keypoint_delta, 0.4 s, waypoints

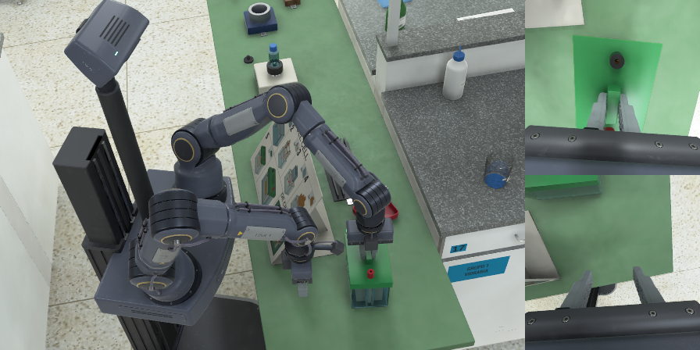R -16 1366 872, 0 100 1, 1 1 -100, 57. L 156 1398 964, 0 100 0, 100 0 1, 15. Base. Camera 1537, -6 74 67, 100 8 0

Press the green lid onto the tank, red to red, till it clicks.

R500500501501501499499500499 L500509500495501500506501500 B499500500
